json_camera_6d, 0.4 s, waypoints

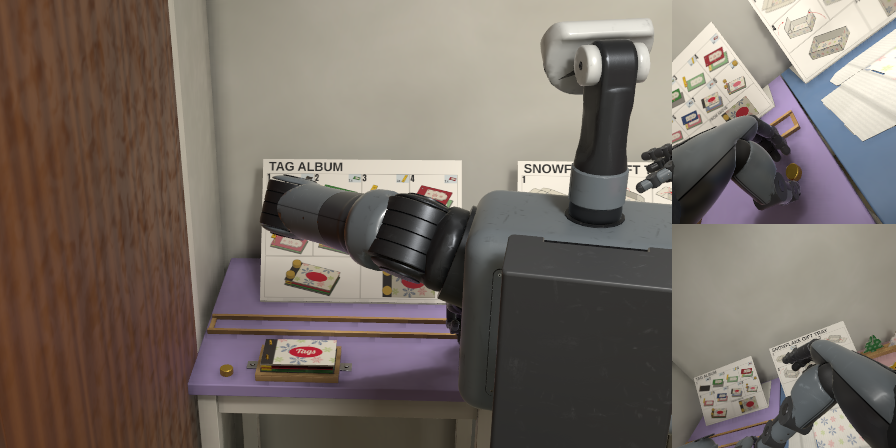R 503 -82 1534, -79 33 51, 39 -38 84, 96, tips 17 -13 122, 29 106 123, 6 107 125, -18 107 121. L 249 224 1772, 2 91 42, 3 42 -91, 39, tips 17 -19 123, 26 -74 125, 6 -75 125, -13 -40 67. Base. Camera 1787, -1 -91 -42
{"right": {"position": [0.503, -0.082, 1.534], "rotation": [-0.471, -0.864, -0.179, 0.385, -0.384, 0.839], "gripper": 0.096, "thumb": [0.017, -0.013, 0.122], "index": [0.029, 0.106, 0.123], "middle": [0.006, 0.107, 0.125], "ring": [-0.018, 0.107, 0.121]}, "left": {"position": [0.249, 0.224, 1.772], "rotation": [0.999, -0.028, 0.023, 0.033, 0.423, -0.906], "gripper": 0.039, "thumb": [0.017, -0.019, 0.123], "index": [0.026, -0.074, 0.125], "middle": [0.006, -0.075, 0.125], "ring": [-0.013, -0.040, 0.067]}, "base": [0.000, 0.000, 0.000]}

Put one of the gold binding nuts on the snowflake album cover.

{"right": {"position": [0.503, -0.082, 1.534], "rotation": [-0.471, -0.864, -0.179, 0.385, -0.384, 0.839], "gripper": 0.096, "thumb": [0.017, -0.013, 0.122], "index": [0.029, 0.106, 0.124], "middle": [0.006, 0.107, 0.125], "ring": [-0.018, 0.107, 0.121]}, "left": {"position": [0.247, 0.246, 1.783], "rotation": [0.999, -0.028, 0.023, 0.032, 0.424, -0.905], "gripper": 0.036, "thumb": [0.017, -0.020, 0.124], "index": [0.026, -0.073, 0.125], "middle": [0.006, -0.073, 0.125], "ring": [-0.013, -0.040, 0.067]}, "base": [0.000, 0.000, 0.000]}
